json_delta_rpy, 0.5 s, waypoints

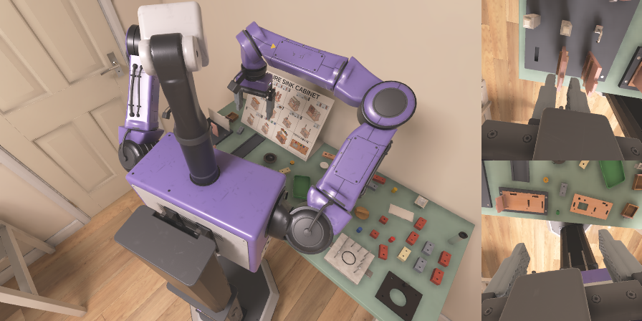R 357 24 380, 0 0 -100, 0 -100 0, 94. L 420 408 106, 0 0 -100, -28 -96 0, 18. Base. Camera -178 -234 865, 54 32 -78, 46 -89 -5

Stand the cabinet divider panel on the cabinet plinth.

{"right": {"position": {"x": 0.1, "y": 0.0, "z": -0.1}}, "left": {"position": {"x": 0.9, "y": 1.0, "z": -33.0}}}
